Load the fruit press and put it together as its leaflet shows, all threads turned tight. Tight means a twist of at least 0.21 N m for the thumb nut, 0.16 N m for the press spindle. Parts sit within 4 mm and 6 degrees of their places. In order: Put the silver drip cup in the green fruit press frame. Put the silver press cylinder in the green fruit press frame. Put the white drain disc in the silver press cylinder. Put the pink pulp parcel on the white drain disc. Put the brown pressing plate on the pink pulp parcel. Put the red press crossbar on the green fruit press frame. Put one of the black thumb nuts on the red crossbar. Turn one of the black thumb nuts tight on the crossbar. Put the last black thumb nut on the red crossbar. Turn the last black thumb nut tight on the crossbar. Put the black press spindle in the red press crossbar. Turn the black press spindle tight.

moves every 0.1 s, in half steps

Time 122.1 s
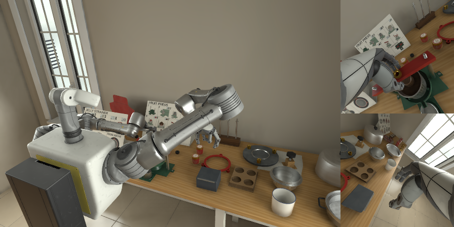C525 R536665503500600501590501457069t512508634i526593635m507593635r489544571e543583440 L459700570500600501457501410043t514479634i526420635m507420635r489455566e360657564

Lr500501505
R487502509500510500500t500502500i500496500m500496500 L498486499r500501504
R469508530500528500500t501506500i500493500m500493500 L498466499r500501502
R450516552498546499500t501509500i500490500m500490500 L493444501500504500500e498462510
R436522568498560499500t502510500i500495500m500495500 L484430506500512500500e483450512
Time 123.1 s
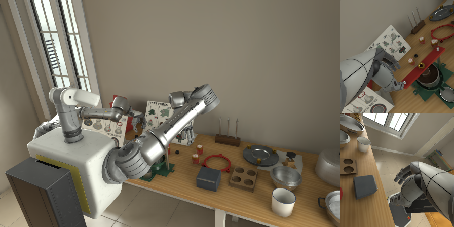C525 R512674530500600500526500403045t514520633i525581635m507581635r489544571e530595478 L438679578500600500435500424042t514478634i525420635m507420635r489457571e336642565

R431526574502570501500t500503500i500498500m500498500r500499500e451554579 L388462543500532500500
R431526574502570501500t500507499i500496500m500496499r500500498 L388460543498532499500
R433526575502570501500t500499500i500501500m500501500r499500500 L389460542497532501500
R434526573504570502500i500501500m500501500r500500501 L390460540497530501500
R435528571504570502500t499496501 L391460541500530500500
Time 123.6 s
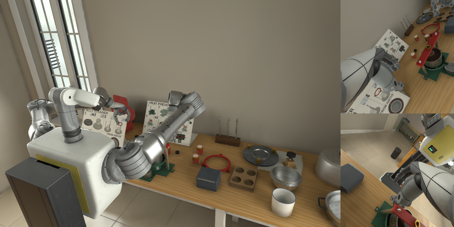C525 R494681550500600499464499407043t514521634i526581635m507581635r489543571e518609495 L410669589500600500417500445042t514478634i525420635m507420635r489457571e305628554

R439524567504566502500i500501500 L402464537500528500500
R447520557504558502500 L418468531500524500500
R464514541504540502500 L447478520498516499500
R485508518504520502500 L474488508
hold
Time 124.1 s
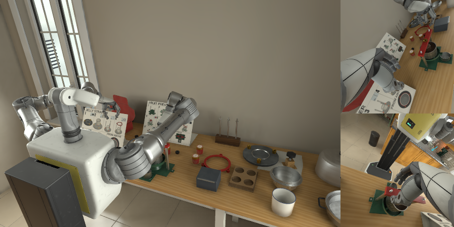C525 R484685561500600499434499425044t514520634i526581635m507581635r489543572e511619501 L395664596501600500409501458042t514478634i525420635m507420635r489457571e293620545

hold
hold
hold
hold
L499500497
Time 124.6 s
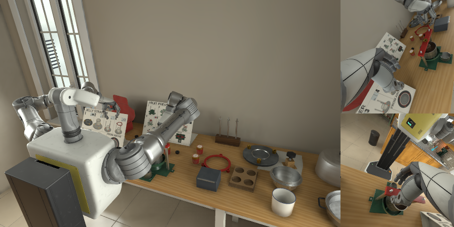C525 R484685561499600500434500425044t514520634i526581635m507581635r489543572e512618501 L395664596501600500409500458042t514478634i525420635m507420635r489457571e293620545

hold
hold
L502498496
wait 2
B503504500
B508512500
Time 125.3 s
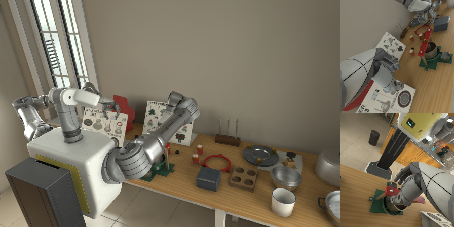C525 R484685561499600500434500425044t514520634i526581635m507581635r489543572e512618501 L395664596500600500409500458042t514478634i525420635m507420635r489457571e293620545

B514521500
B520530501
B525537501
L495500502500500500500 B530544501
B534550501
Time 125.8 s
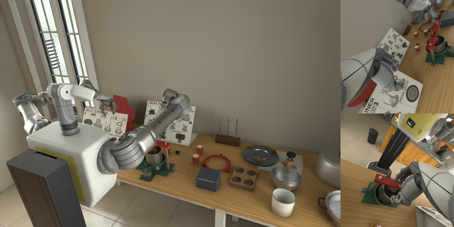C525 R474685578499600500434500425044t514520634i526581635m507581635r489543572e502619518 L385664613500600500409500458042t514478634i525420635m507420635r489457571e283620562

B537554501
B539557501
B540559501
B540560501
B539559501
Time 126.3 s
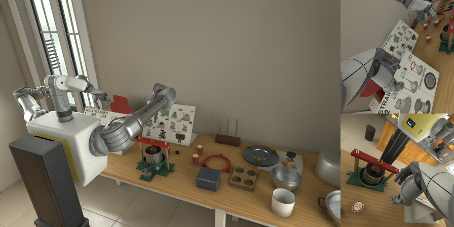C525 R456685609499600500434500425044t514520634i526581635m507581635r489543572e484618549 L366664643500600500410500457042t514478634i525420635m507420635r489457571e265620592

B538556502
B536552502
B532547501
B527541500
B522533501
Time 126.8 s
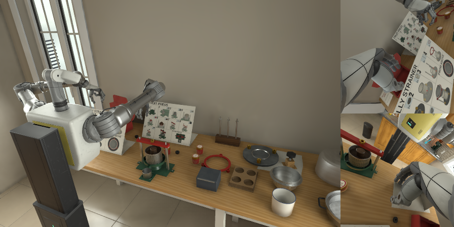C525 R440685636499600500434500425044t514520634i526581635m507581635r489543572e469618576 L350664670500600500410500457042t514478634i525420635m507420635r489457571e249620618

B517525501
B512517500
hold
hold
hold
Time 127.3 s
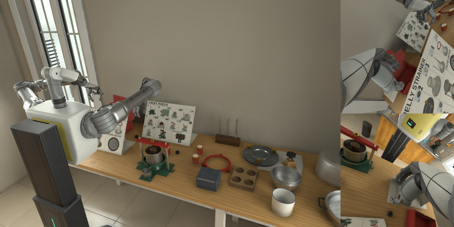C525 R435685644499600500435500424044t514520634i526581635m507581635r489543572e464618584 L345664678500600500410500457042t514478634i525420635m507420635r489457571e244620626

hold
hold
R497500501
hold
hold
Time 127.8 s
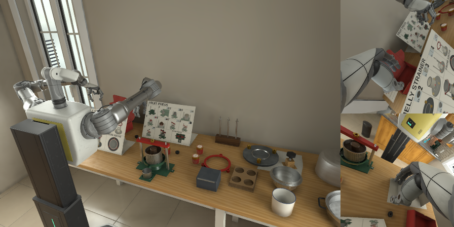C525 R435685644499600500435500424044t514520634i526581635m507581635r489543572e463618584 L345664678500600500410500457042t514478634i525420635m507420635r489457571e244620626

hold
R501502498500504500500
R500506504500506500500
R501508507500508500500
R501508507500508500500
